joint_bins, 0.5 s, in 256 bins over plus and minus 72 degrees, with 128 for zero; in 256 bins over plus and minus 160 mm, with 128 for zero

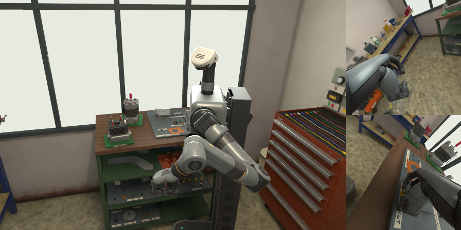R joints -65 -2 43 134 75 -65 -59, 83 -464 12, -1 -1 -100, 100 8 -1, 9, tips 18 29 108, 25 64 109, 6 44 75, -13 40 67. L joints -48 37 77 138 98 -92 -19, 220 510 284, 0 0 -100, -98 19 0, 10, tips 18 -28 107, 26 -65 109, 6 -44 75, -13 -40 67. Torso joints 726. Camera 156 1247 957, 5 -90 -43, -100 -6 2

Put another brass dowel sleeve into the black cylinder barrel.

128 128 128 128 128 128 128 2 128 132 128 128 121 128 128 128 128 128 128 128 128 128 128 128 128 128 128 27 128 128 128 128 128 128 128 128 128 128 128 128 128
